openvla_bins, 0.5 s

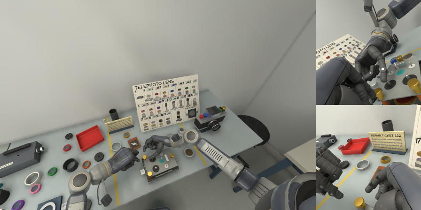R -50 241 635, -63 78 6, -63 -55 55, 19, tips 15 23 124, 15 70 126, 6 43 74, -10 40 66, -22 39 59. L -96 260 598, 45 36 82, -59 81 -3, 0, tips 21 -44 80, 17 -47 124, 7 -44 75, -10 -40 66, -22 -39 60. Base. Camera 702, 0 -71 -71

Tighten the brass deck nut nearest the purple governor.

128 117 117 128 128 128 50 128 128 128 128 128 128 128 128 128 128 128 128 128 128 128 128 125 125 128 128 128 0 128 128 128 128 128 128 128 128 128 128 128 128 128 128 128 128 128 128
